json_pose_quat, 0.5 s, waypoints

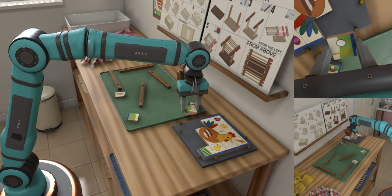R 686 -418 82, 0 0 -100, -88 47 0, 48. Camera 69 -945 646, 51 67 -55, 80 -61 0
{"arm": {"position": [0.686, -0.418, 0.082], "rotation": [0.002, -0.514, 0.858, 0.000], "gripper": 0.048}}

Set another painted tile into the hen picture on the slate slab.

{"arm": {"position": [0.610, -0.524, 0.058], "rotation": [0.000, -0.596, 0.803, -0.001], "gripper": 0.046}}
